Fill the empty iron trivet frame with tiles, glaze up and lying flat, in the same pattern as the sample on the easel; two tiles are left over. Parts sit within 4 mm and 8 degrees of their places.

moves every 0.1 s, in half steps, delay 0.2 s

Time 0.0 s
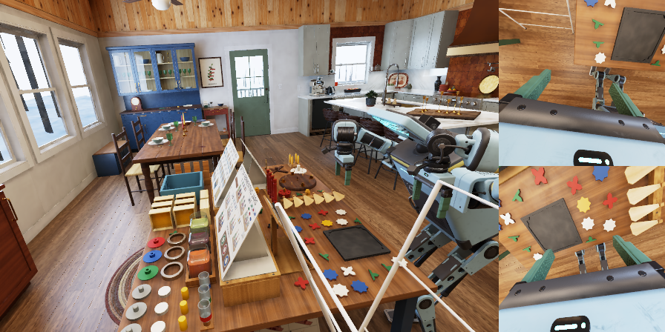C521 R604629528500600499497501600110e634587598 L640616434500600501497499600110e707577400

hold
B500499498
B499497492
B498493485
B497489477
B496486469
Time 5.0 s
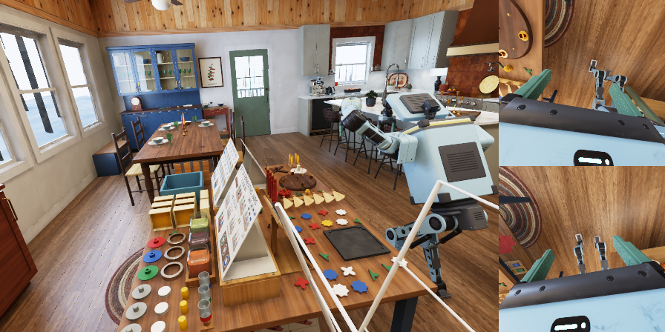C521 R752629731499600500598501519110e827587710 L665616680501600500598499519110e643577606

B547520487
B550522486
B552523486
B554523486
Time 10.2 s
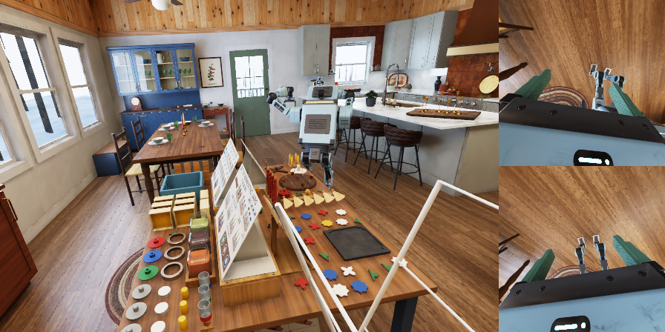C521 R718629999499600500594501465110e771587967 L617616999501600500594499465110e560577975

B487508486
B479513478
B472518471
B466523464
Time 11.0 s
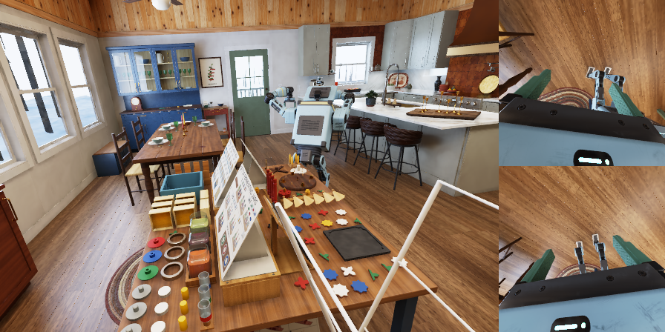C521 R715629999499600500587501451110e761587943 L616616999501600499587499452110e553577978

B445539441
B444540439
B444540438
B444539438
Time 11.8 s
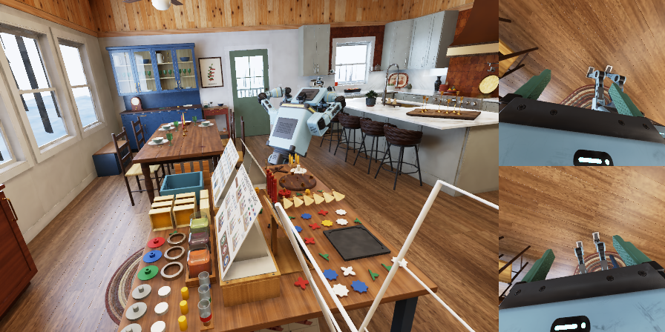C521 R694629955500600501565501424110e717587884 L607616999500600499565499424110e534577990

B460527456
B466523463
B472519470
B478515476
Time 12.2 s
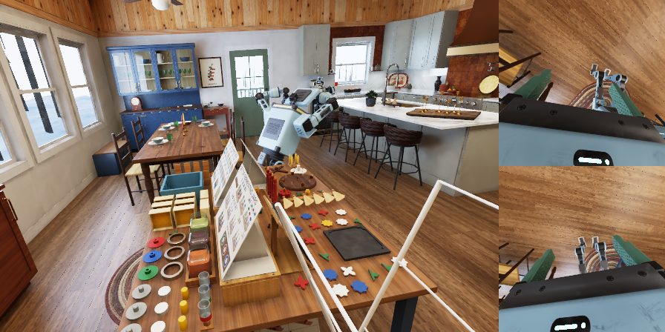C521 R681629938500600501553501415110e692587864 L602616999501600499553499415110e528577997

B485509484
B493504493
B498501499
B497502501
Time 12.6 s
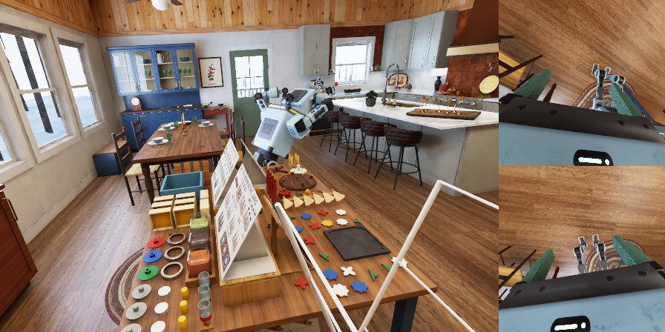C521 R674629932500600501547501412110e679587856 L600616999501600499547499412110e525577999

B493503501
B490505502
B487507503
B484509503
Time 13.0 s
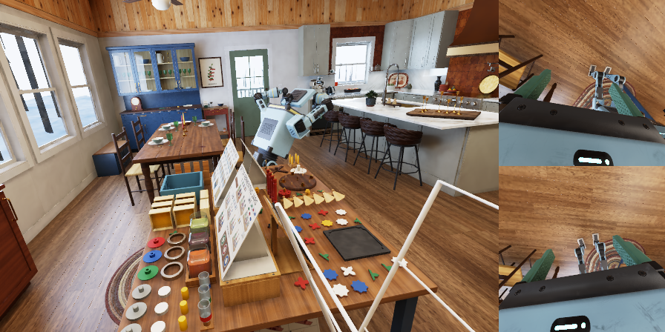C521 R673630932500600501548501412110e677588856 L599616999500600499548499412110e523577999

B480510504
B477511505
B475513505
B472514506
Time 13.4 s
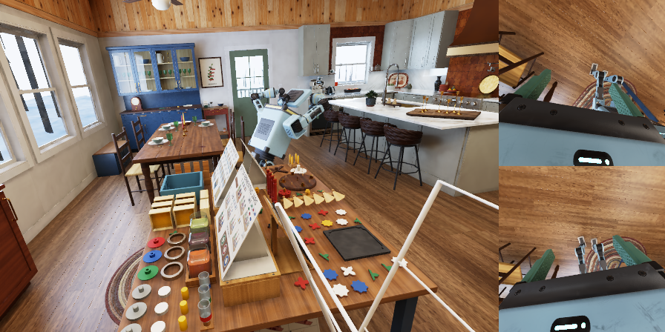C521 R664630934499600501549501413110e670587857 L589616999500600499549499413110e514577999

B469515507
B467517507
B465519507
B462520508
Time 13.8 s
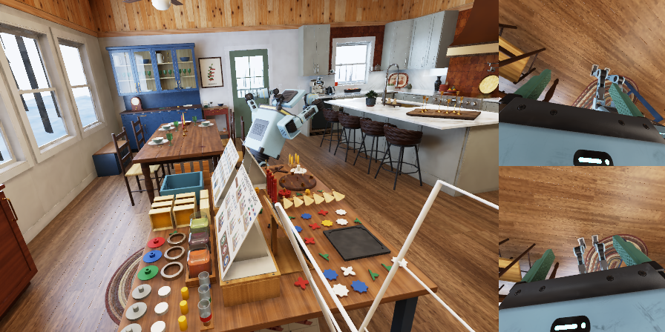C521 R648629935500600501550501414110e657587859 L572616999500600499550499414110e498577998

B458521509
B456522509
B454523510
B452524511
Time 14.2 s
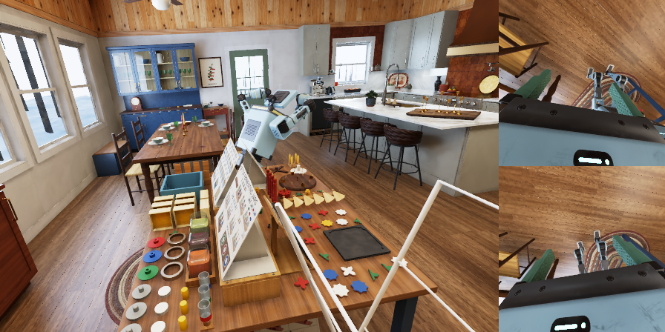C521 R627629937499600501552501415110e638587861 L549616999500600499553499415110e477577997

B449526511
B447527511
B445527511
B443528512
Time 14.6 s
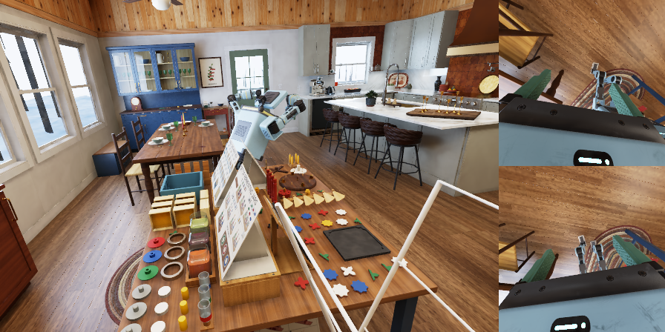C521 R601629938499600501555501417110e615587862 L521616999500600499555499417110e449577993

B442529512
B440530513
B438531513
B437532513
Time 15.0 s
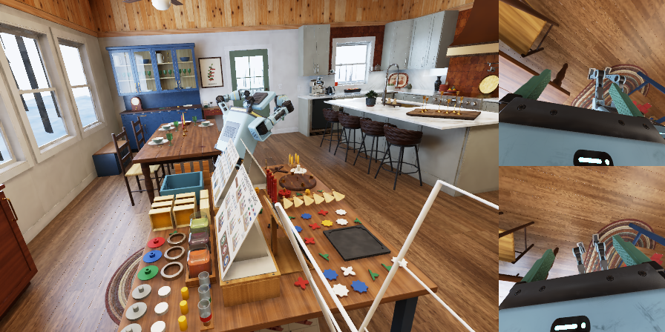C521 R571629938500600501558501419110e588587863 L489616996501600499558499419110e418577988

B437532513
B436532514
B434533514
B433533514
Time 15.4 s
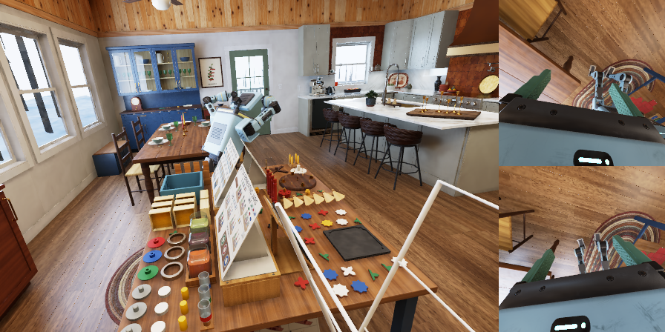C521 R537629937500600501561501421110e557587863 L453616992501600499561499421110e382577981

B433533514
B432534515
B432534515
B432534514
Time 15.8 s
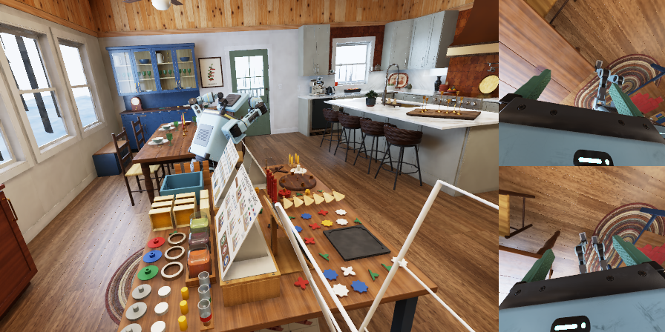C521 R502629935500600501565501424110e526587861 L415616985501600499565499424110e346577972

B432534514
B432534514
B433534515
B433534515
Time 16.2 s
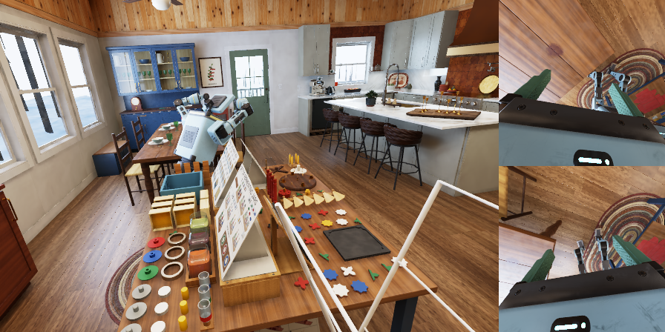C521 R465629931500600501568501427110e492587858 L376616977501600499568499427110e308577960

B433533514
B434533513
B435532514
B436532514
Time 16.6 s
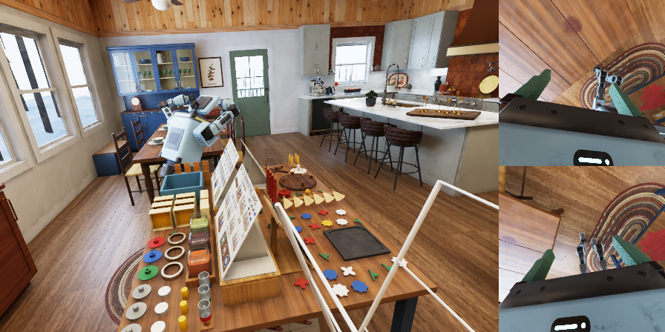C521 R430629925500600500571501430110e460587854 L339616968501600499571499430110e271577948

B437532513
B438531513
B439530513
B441530513
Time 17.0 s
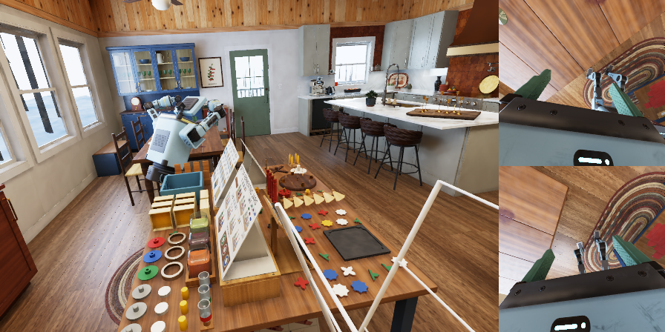C521 R397629919499600501574501433110e430587849 L304616958501600499574499433110e237577935

B443529512
B445528512
B447527511
B448526511
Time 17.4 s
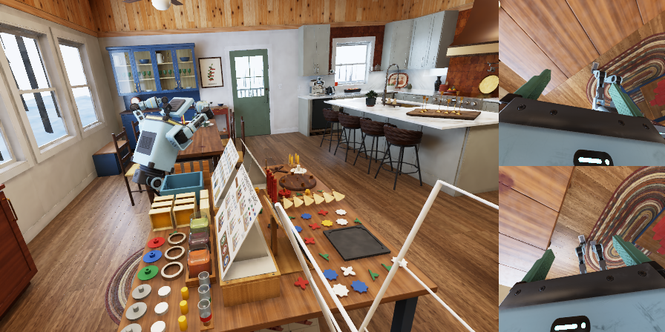C521 R366629911500600500577501436110e401587843 L272616947501600499577499436110e205577921

B450525510
B452524510
B455523510
B458521509
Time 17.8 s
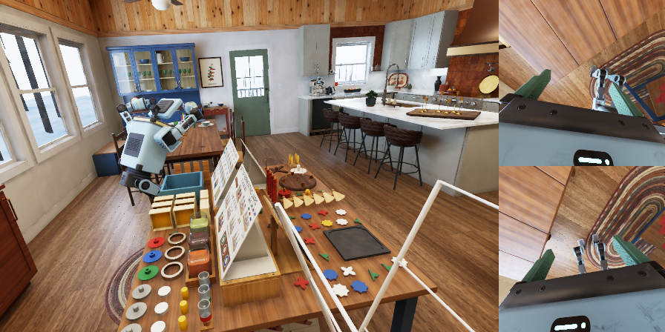C521 R340629904499600501579501438110e377587836 L245616936501600499579499438110e179577908

B460520508
B462519508
B465518508
B468516507
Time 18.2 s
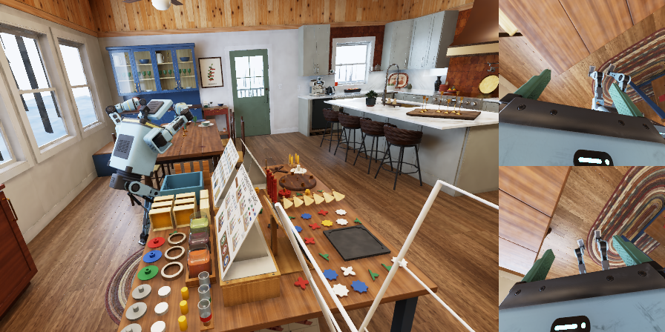C521 R319629897499600501580501440110e357587830 L223616927501600499580499440110e157577897

B471515506
B474514505
B477512505
B480510505
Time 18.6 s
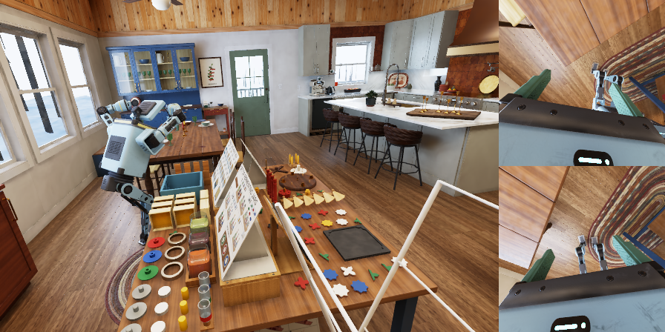C521 R303629892499600501582501442110e342587826 L207616919501600500582499442110e140577887

B482509504
B485507503
B489506502
B492504502
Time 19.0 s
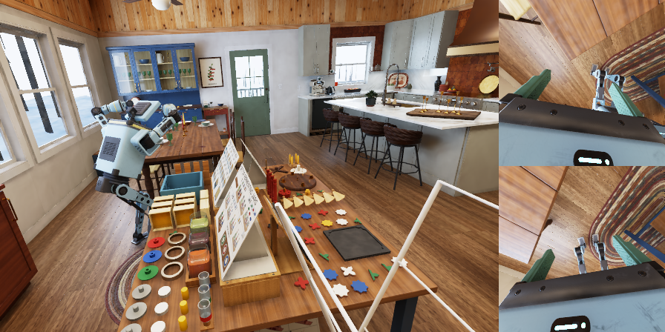C521 R293629888499600501582501443110e332587822 L196616915501600500582499443110e130577881

B495502501
hold
hold
hold
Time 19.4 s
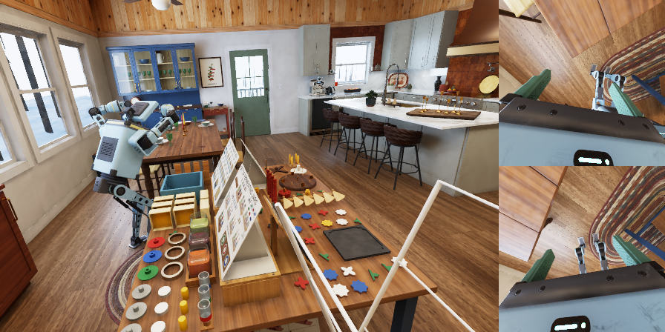C521 R290629887499600501583501444110e328587821 L193616913501600500583499444110e125577879

hold
hold
hold
hold
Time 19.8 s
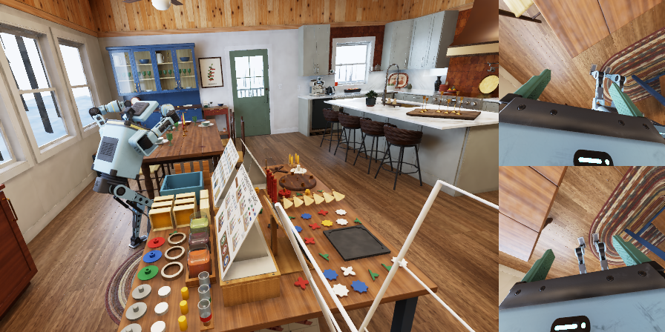C521 R290629887499600500583501444110e329587821 L193616913501600499583499444110e126577879

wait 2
B500498497
B499494494
B499491491
B499489488
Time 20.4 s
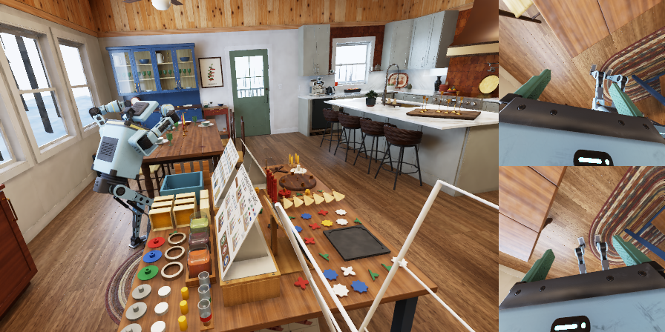C521 R291629886500600500582501443110e329587820 L194616913501600499582499443110e126577879

B498487485
B497484482
B497481479
B497479477
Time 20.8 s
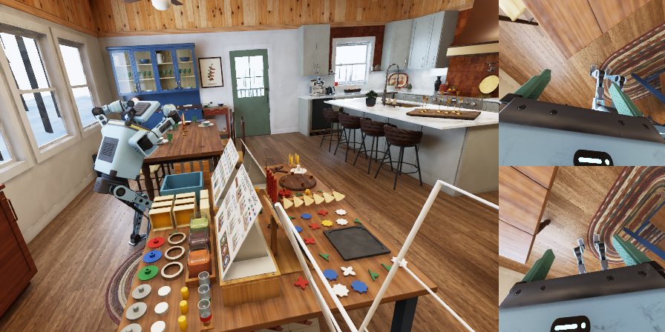C521 R299629880499600500580501440110e333587813 L203616910501600499580499440110e133577879

B497477474
B496474472
B496472469
B496471468
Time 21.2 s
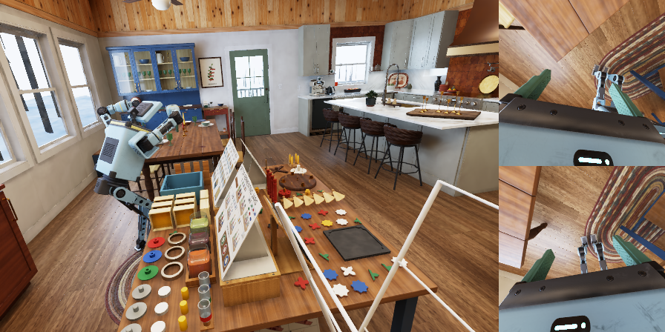C521 R313629867499600501575501434110e342587799 L219616904501600499575499434110e146577878

B495469465
B495467463
B494466462
B494464461
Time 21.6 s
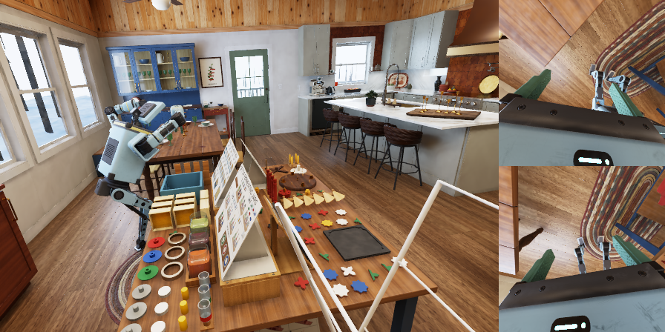C521 R330629847499600501568501427110e352587778 L241616894501600499568499427110e165577876

B494463459
B494462458
B494462458
B494461457
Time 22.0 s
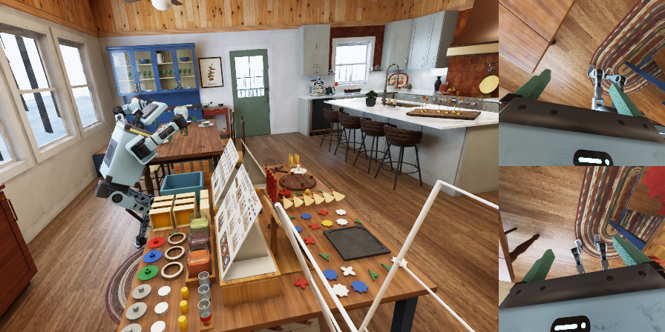C521 R348629822500600501559501419110e361587750 L266616879500600499559499419110e188577871

B493461456
B493461456
B494461457
B494461457
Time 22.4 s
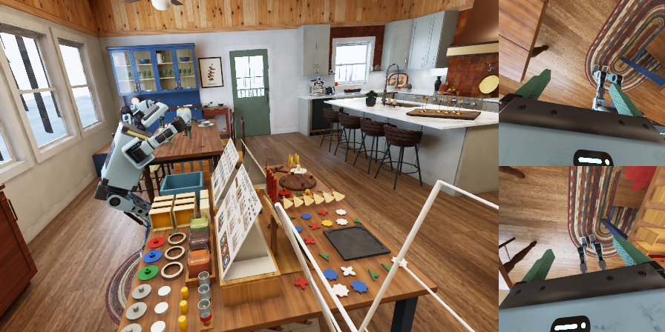C521 R364629792500600501547501412110e367587720 L290616860500600499547499412110e211577862

B494461457
B494462458
B494463459
B494464460
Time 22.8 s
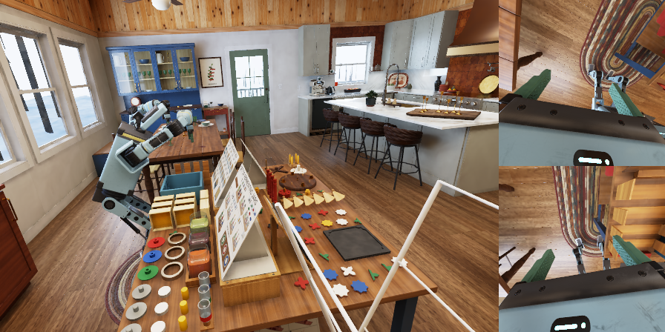C521 R376629761500600501535501406110e370587688 L311616837500600499535499406110e234577850

B494465461
B494466463
B495468465
B496470466
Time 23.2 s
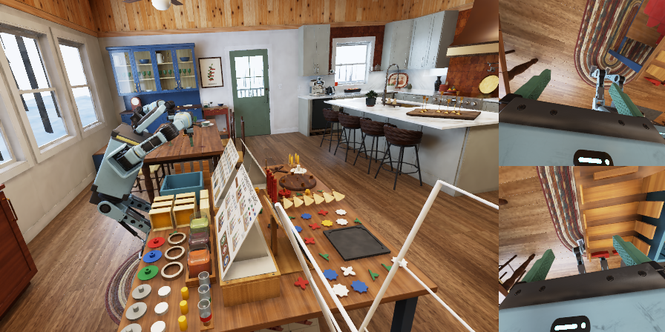C521 R383629730500600501524501403110e368587659 L328616814500600499524499403110e253577836

B496472468
B496474471
B496476474
B497478476
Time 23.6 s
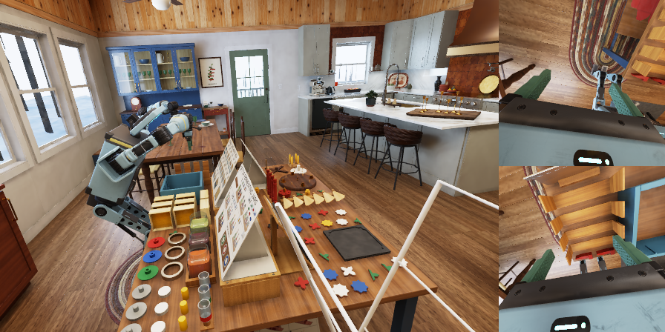C521 R386629705500600501514501401110e364587635 L340616794500600499514499401110e268577823

B497480478
B498483481
B498486484
B498488487
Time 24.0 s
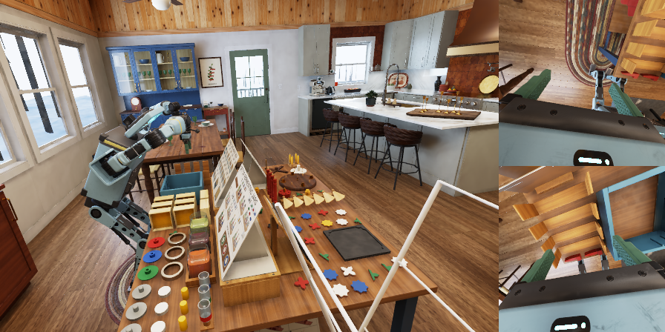C521 R387629686500600501507501400110e359587617 L347616779500600499507499400110e278577812

B499491490
B499494493
B499496496
hold
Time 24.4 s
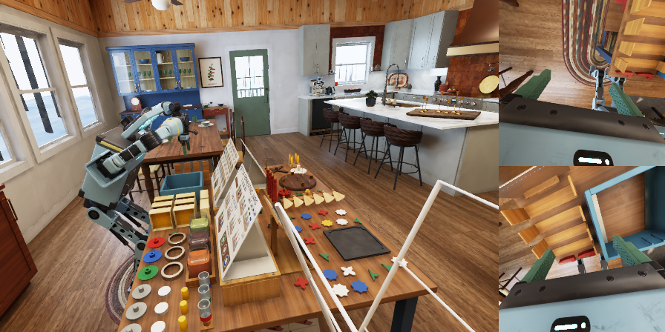C521 R386629677500600501503501400110e356587608 L350616771500600499503499400110e283577806

hold
hold
hold
hold
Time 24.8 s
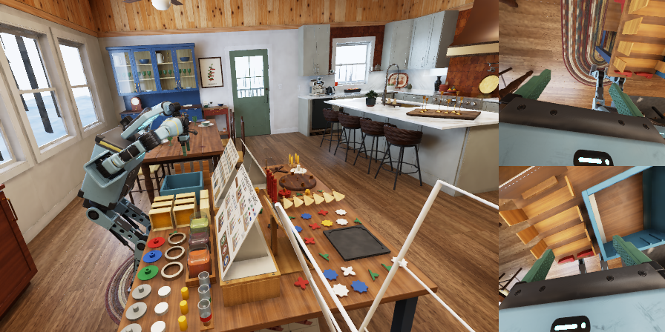C521 R386629676500600501503501400110e355587606 L350616770500600499503499400110e283577805

R501504480500506500460
R502510455500514500460
R504516427500522500460
R507522405500528500460
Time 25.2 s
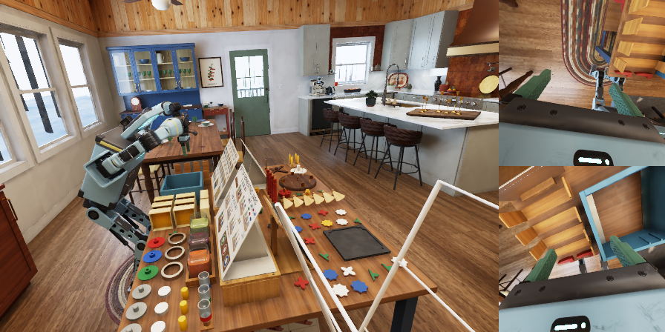C521 R386630673500600501499501400093e355588605 L351616770500600499503499400110e283577805

R508524395500532500460e480510407
R507524391500534500469e472508407
R507522391500534502500
R507524391500534502500
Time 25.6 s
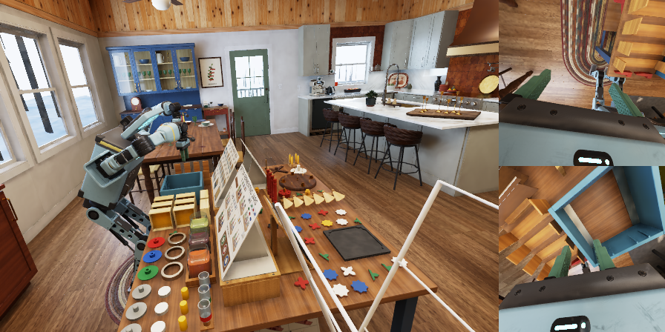C521 R388635653501600501478501403035e353590587 L351616770500600499503499400110e283577805

R506524393500534500500
R507524391498534500500e460522425
R507524391498534500500e458520433
R506524393500534500500e455520436
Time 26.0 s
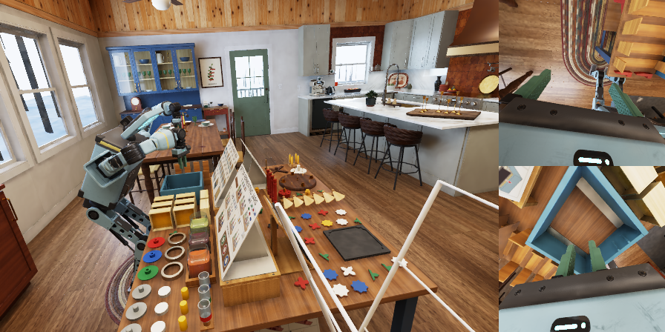C521 R389640629501600501453501412026e346594568 L351616770500600499503499400110e283577805

R506524393500532502500
R507524391498532502500
R507526391498534500500
R508524393500534500500
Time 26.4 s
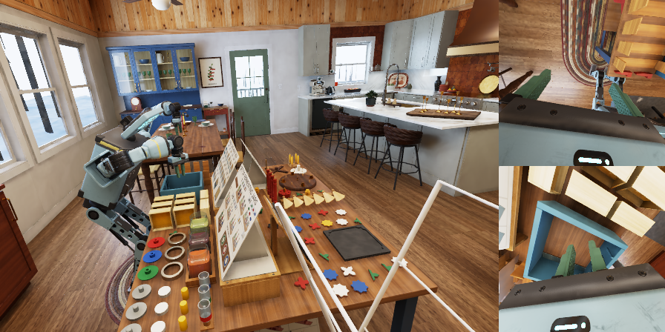C521 R391645605500600501432501426026e336599554 L351616770500600499503499400110e283577805

R509524391500534500500e459520464
R507524391498534500500
R506522393498534500500
R506524393500534500500
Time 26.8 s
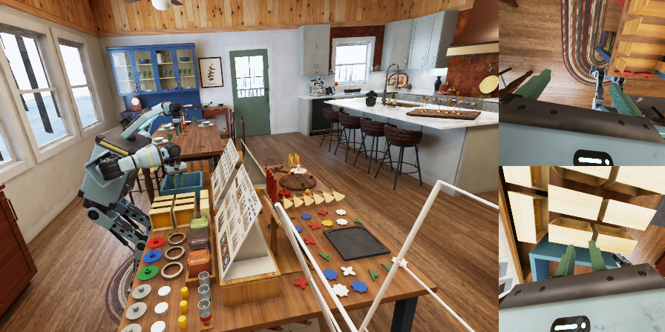C521 R393651581500600501416501446026e327605544 L351616770500600499503499400110e283577805

R509524391500534500500
R509524391498532500500e480510487
R508530393498532500500
R507538399498532500500
